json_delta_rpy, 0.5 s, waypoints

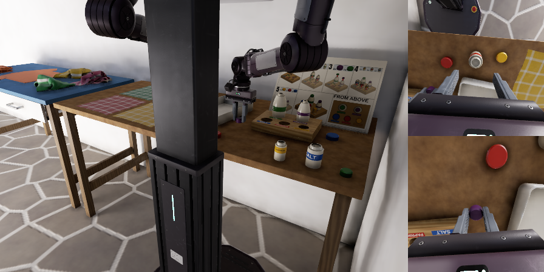R 330 95 857, 0 1 -100, -5 100 1, 28. L 201 243 947, 0 0 -100, -5 100 0, 70. Base. Camera -567 -395 1232, 73 55 -41, 60 -80 -1

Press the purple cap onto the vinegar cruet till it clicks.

{"right": {"position": {"x": 91.5, "y": -157.0, "z": 88.2}, "rotation": {"roll": -0.2, "pitch": -0.3, "yaw": -0.5}, "grip": 0.00}, "left": {"position": {"x": -0.3, "y": -0.7, "z": 0.3}, "rotation": {"roll": 0.1, "pitch": 0.0, "yaw": 0.0}}, "base": {"forward": 0.2, "left": 0.0, "turn_left": 0.0}}
